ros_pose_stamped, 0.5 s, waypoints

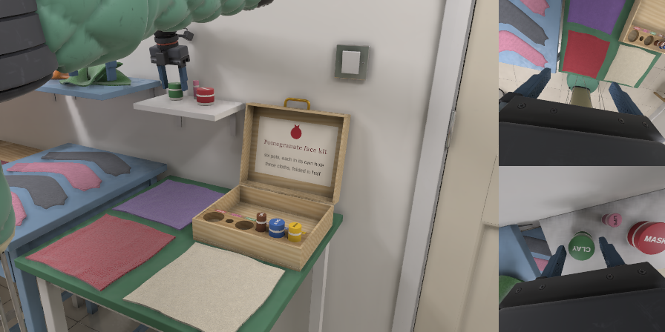R 919 202 1094, 18 0 -98, 1 -100 0, 62. L 566 158 1184, 1 0 -100, 1 -100 0, 110. Base. Camera -117 -612 1337, 82 44 -37, 47 -88 1
right_pose: {position: {x: 0.9194, y: 0.2024, z: 1.0936}, orientation: {x: 0.996, y: 0.006, z: 0.089, w: 0.000}}
right_gripper: {position: 0.0623}
left_pose: {position: {x: 0.5657, y: 0.1585, z: 1.1836}, orientation: {x: -1.000, y: -0.004, z: -0.003, w: 0.000}}
left_gripper: {position: 0.1100}
base: {forward: 0.0000, left: 0.0000, turn_left: 0.000}

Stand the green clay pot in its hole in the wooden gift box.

right_pose: {position: {x: 0.9195, y: 0.2011, z: 1.0907}, orientation: {x: 0.996, y: 0.006, z: 0.089, w: 0.000}}
left_pose: {position: {x: 0.5656, y: 0.1585, z: 1.1836}, orientation: {x: -1.000, y: -0.004, z: -0.002, w: 0.000}}
